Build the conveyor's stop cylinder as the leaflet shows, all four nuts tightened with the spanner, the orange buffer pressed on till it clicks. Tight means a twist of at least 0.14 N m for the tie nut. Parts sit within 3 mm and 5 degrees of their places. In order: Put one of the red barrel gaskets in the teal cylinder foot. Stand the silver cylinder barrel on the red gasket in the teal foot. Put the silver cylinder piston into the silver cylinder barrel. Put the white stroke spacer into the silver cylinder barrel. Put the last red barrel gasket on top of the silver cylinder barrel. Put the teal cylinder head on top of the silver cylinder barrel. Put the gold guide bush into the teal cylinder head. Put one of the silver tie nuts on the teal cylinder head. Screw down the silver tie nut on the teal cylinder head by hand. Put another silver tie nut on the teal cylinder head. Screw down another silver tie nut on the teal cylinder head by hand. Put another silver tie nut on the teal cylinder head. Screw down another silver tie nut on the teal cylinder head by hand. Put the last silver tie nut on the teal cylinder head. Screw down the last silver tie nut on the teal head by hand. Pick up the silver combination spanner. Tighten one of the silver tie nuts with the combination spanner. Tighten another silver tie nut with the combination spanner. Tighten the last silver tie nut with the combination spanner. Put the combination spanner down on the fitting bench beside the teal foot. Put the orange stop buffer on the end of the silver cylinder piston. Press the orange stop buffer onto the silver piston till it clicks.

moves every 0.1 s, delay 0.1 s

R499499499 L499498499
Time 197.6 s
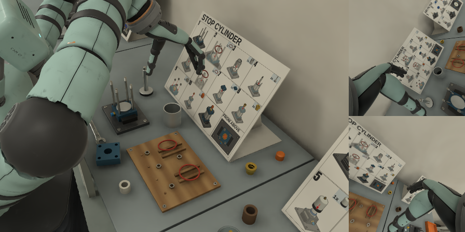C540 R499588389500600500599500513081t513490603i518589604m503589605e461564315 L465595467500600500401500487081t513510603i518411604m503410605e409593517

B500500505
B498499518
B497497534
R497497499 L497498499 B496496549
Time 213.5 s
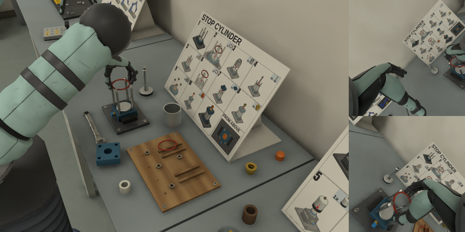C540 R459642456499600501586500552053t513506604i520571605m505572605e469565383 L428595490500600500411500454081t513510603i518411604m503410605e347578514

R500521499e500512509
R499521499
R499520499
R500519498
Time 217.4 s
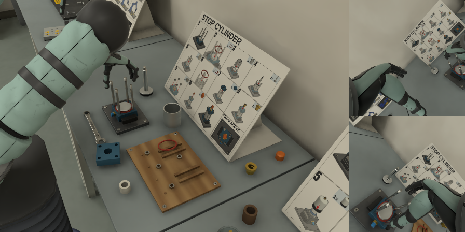C540 R459635456499600502586500552072t513497604i520582605m505582605e467560380 L428595490500600500411500454081t513510603i518411604m503410605e347578514

R509464497
R523483494500502499500
R537506491
R543521490499502500500
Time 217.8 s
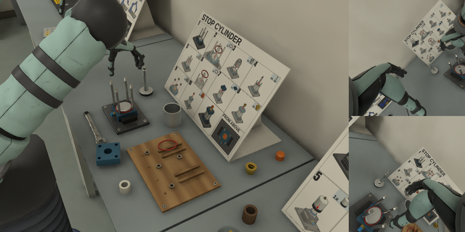C540 R471630453499600501587500549072t513497604i520582605m505582605e471559374 L428595490500600500411500454081t513510603i518411604m503410605e347578514

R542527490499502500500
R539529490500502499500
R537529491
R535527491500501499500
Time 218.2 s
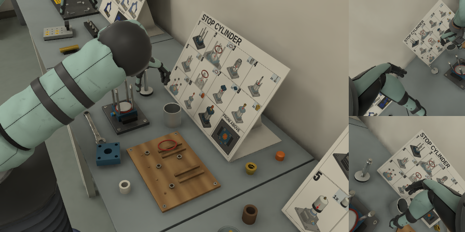C540 R487642450500600500588500548072t513497604i520582605m505582605e479569370 L428595490500600500411500454081t513510603i518411604m503410605e347578514

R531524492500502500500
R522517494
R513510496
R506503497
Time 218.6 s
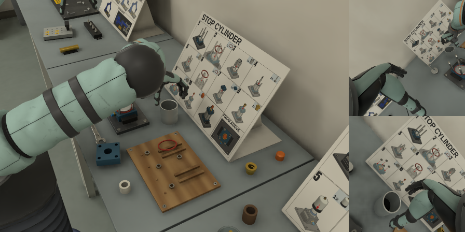C540 R498651448499600500589501546072t513497604i520582605m505582605e483577368 L428595490500600500411500454081t513510603i518411604m503410605e347578514

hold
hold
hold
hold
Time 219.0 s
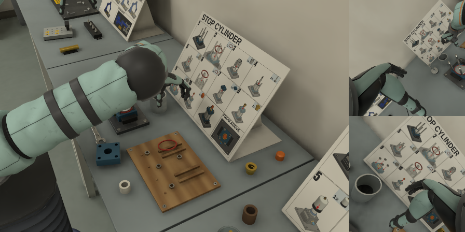C540 R498651447500600500589500546072t513497604i520582605m505582605e483577367 L428595490500600500411500454081t513510603i518411604m503410605e347578514

R496499504
R491499511
R485498520500500499500
R482498526
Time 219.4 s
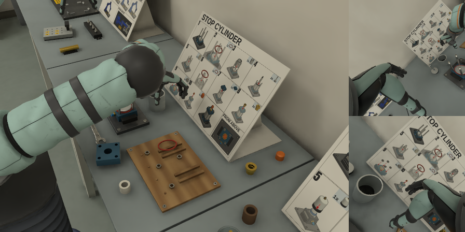C540 R494651453500600500589500546072t513497604i520582605m505582605e481577373 L428595490500600500411500454081t513510603i518411604m503410605e347578514

R485498521
R490498513
R495498506
hold
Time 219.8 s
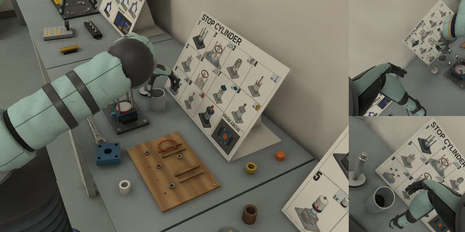C540 R490651460500600500589500546072t513497604i520582605m505582605e478579380 L428595490500600500411500454081t513510603i518411604m503410605e347578514

hold
hold
R497499502
R495499506
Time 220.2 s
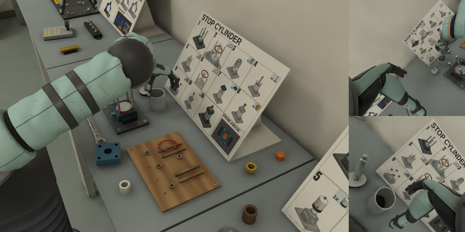C540 R489651461500600500589500546072t513497604i520582605m505582605e477579380 L428595490500600500411500454081t513510603i518411604m503410605e347578514

R491499511
R489499514
R490499512e490503515
R493499508
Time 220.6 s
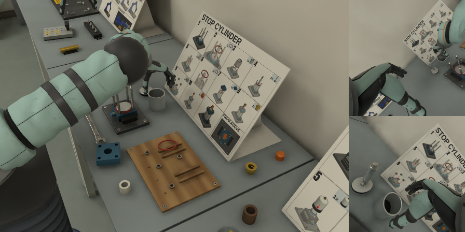C540 R485651467500600500589500546072t513497604i520582605m505582605e474580386 L428595490500600500411500454081t513510603i518411604m503410605e347578514

R497498503
hold
hold
R500502499
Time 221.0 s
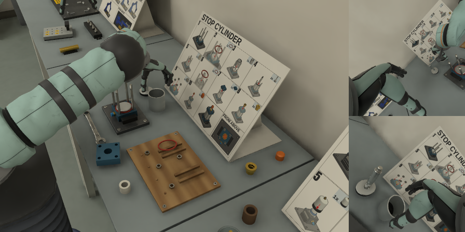C540 R485651468500600500589500546072t513497604i520582605m505582605e473580387 L428595490500600500411500454081t513510603i518411604m503410605e347578514

R499507499
R499512499
R500515498
R500513498
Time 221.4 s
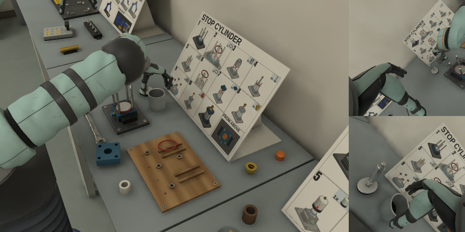C540 R485657468500600500589500546072t513497604i520582605m505582605e473584388 L428595490500600500411500454081t513510603i518411604m503410605e347578514

R499508499
R499504499
hold
hold
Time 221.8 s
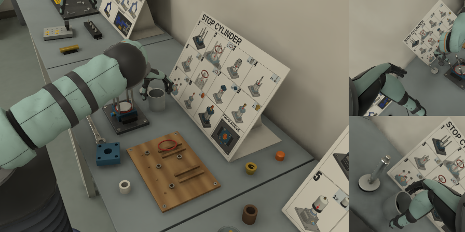C540 R485659468500600500589500546072t513497604i520582605m505582605e473585388 L428595490500600500411500454081t513510603i518411604m503410605e347578514

hold
Rt500505500i500495500m500496500
hold
Rt500505500i500495500m500496500
Rt499505500i500495500m500495500
Rt499505500i500495500m500495500
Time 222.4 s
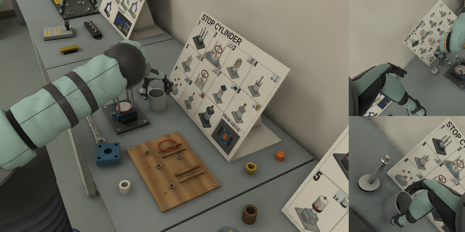C540 R485659468500600500589500546061t513503605i520576605m505577605e473585388 L428595490500600500411500454081t513510603i518411604m503410605e347578514

Rt500505500i500495500m500495500
Rt500504500i500495500m500495500
Rt500504500i500495500m500495500
Rt500499500i499500500m500495500
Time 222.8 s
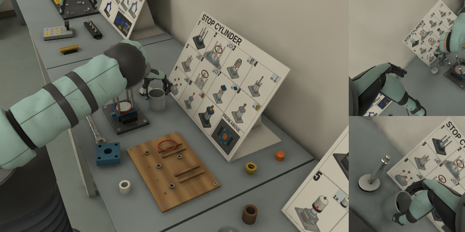C540 R485659468500600500589500546052t513506605i520571605m505571606e473585388 L428595490500600500411500454081t513510603i518411604m503410605e347578514

Rt500501500i500499500m500499500
Rt500508500i500497500m500498499
Rt501516499i500493500m500495499
Rt501518498i499492499m500493498
hold
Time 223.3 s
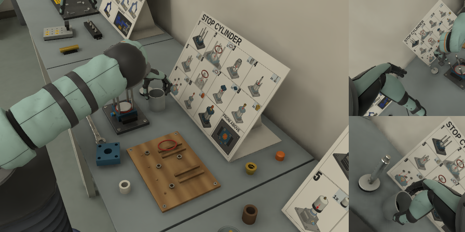C540 R485659468500600500589500546050t513508605i520570605m505570605e473585388 L428595490500600500411500454081t513510603i518411604m503410605e347578514

Rt501517498i499490499m500491498
hold
Rm500491499
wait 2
R499492498
R499485498
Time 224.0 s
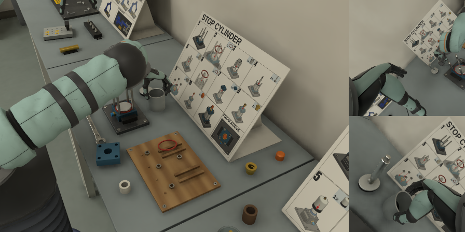C540 R485658468500600500589500546049t513508604i520570605m505570605e473585388 L428595490500600500411500454081t513510603i518411604m503410605e347578514

R500477499
R500468499
R500458498
R499452498
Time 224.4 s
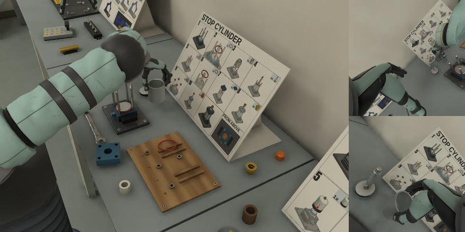C540 R485643468500600500589500546049t513508604i520570605m505570605e473577386 L428595490500600500411500454081t513510603i518411604m503410605e347578514

R498449498
R494450496e492474493
R484456491
R473465486
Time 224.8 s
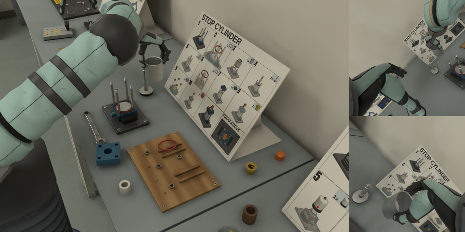C540 R481625466500600500589500546049t513508604i520570605m505570605e470565382 L428595490500600500411500454081t513510603i518411604m503410605e346578514

R464478482
R458491479
R459499479
R465503482
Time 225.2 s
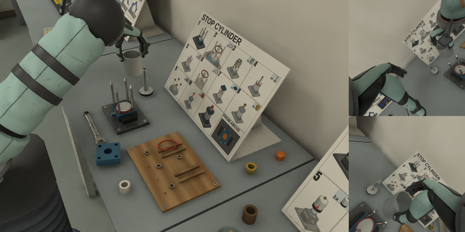C540 R465619458501600501589499546049t513508604i520570605m505570605e465555378 L428595490500600500411500454081t513510603i518411604m503410605e347578514

R478508489
R491510495
R497506497
R499501498
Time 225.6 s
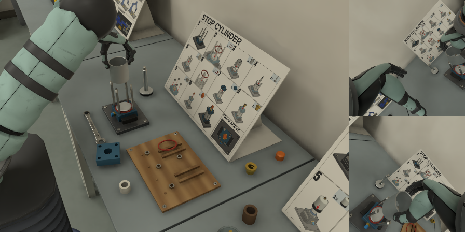C540 R459623456501600500589499546049t513508604i520570605m505570605e463554378 L428595490500600500411500454081t513510603i518411604m503410605e347578514

hold
hold
R499502499
R499506499
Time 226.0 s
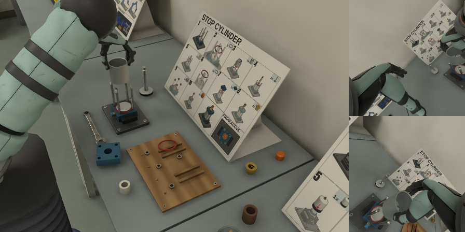C540 R459624456500600500589500546049t513508604i520570605m505570605e463554379 L428595490500600500411500454081t513510603i518411604m503410605e347578514

R500508499499500499500
R500508499
R500513499
R499519498
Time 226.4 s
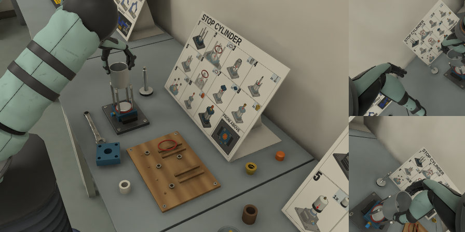C540 R459629456501600499589500546049t513508604i520570605m505570605e464556381 L428595490500600500411500454081t513510603i518411604m503410605e347578514

R499522498
R500523499
R500525499
R499524498
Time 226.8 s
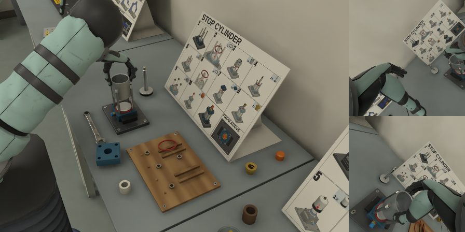C540 R459640456501600499589499546049t513508604i520570605m505570605e465562385 L428595490500600500411500454081t513510603i518411604m503410605e347578514

R499521498
R499517499
R500511499
R500506498
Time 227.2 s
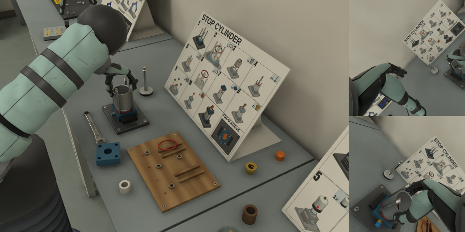C540 R459649456501600499589500546049t513508604i520570605m505570605e466567387 L428595490500600500411500454081t513510603i518411604m503410605e347578514

R499502498
hold
hold
R500499499t501513499i499493500m500494499
Rt500504500i500498500m500498500
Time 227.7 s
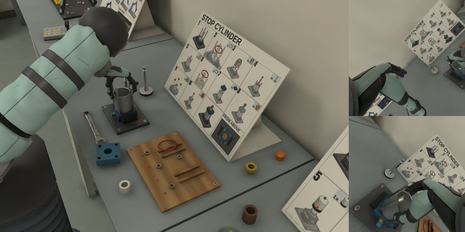C540 R459650456501600499589499546049t513508604i520570605m505570605e466567388 L428595490500600500411500454081t513510603i518411604m503410605e347578514

Rt500499500i500501500m500501500
Rt500499500i500501500m500501500
Rt500498500i500502500m500502500
Rt500498500i500502500m500502500
Rt500495500i500505500m500506500
Rt500494500i500506500m500506500
